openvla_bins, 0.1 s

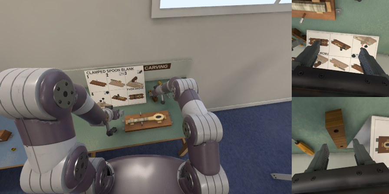R 63 -33 947, -30 10 95, -87 38 -31, 58. L -189 92 687, 0 3 100, -100 0 0, 94. Base. Head 0 50. Camera 768, 0 -64 -77

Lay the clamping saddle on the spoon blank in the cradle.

127 129 132 128 128 128 158 128 128 128 128 128 128 255 128 128 128 128 128
